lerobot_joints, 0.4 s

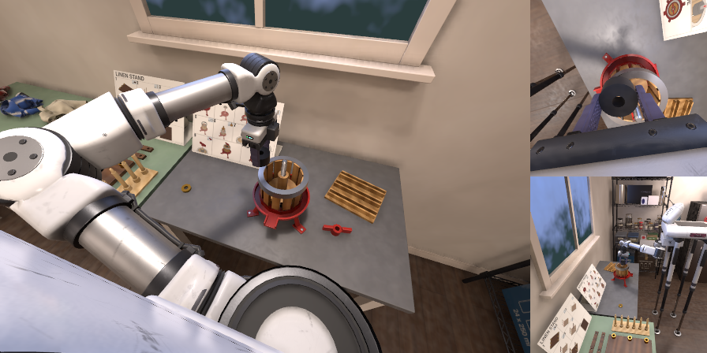R joints -85 109 81 116 69 90 63, 624 172 294, 0 0 -100, 100 -9 0, 54. Torso joints 686. Base. Camera 243 26 692, 60 21 -77, 33 -94 0
{"j1.pos": -85.5, "j2.pos": 108.5, "j3.pos": 80.6, "j4.pos": 116.3, "j5.pos": 69.5, "j6.pos": 89.9, "j7.pos": 62.7, "grip.pos": 49, "t1.pos": 685.7, "forward.pos": 0.0, "left.pos": 0.0, "turn_left.pos": 0.0}

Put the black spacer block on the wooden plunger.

{"j1.pos": -76.5, "j2.pos": 108.0, "j3.pos": 78.0, "j4.pos": 116.2, "j5.pos": 68.7, "j6.pos": 92.2, "j7.pos": 52.9, "grip.pos": 35, "t1.pos": 684.7, "forward.pos": 0.0, "left.pos": 0.0, "turn_left.pos": 0.0}
